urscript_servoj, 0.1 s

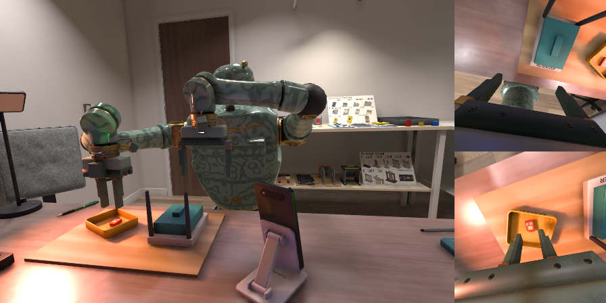R joints 111 39 -69 87 138 -137 -78, 642 -240 72, 1 1 -100, 6 100 1, 33. L joints 136 10 -91 83 149 -116 113, 567 -5 138, 0 -1 -100, 0 -100 1, 110. Torso joints 75. Base. Camera 1174 176 301, -97 -19 -17, -19 98 -4
servoj([1.9408, 0.6872, -1.2083, 1.5128, 2.4003, -2.3929, -1.3694]) # right
rq_move(179) # right
servoj([2.3683, 0.1666, -1.5827, 1.4449, 2.6006, -2.0264, 1.9677]) # left
rq_move(0) # left
set_torso([0.075])
set_base([0.000, 0.000, 0.0000])

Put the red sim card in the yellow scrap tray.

servoj([2.0505, 0.7279, -1.2644, 1.5630, 2.5332, -2.4313, -1.3012]) # right
servoj([2.3681, 0.1657, -1.5827, 1.4442, 2.6002, -2.0261, 1.9678]) # left
set_base([0.000, 0.000, 0.0001])
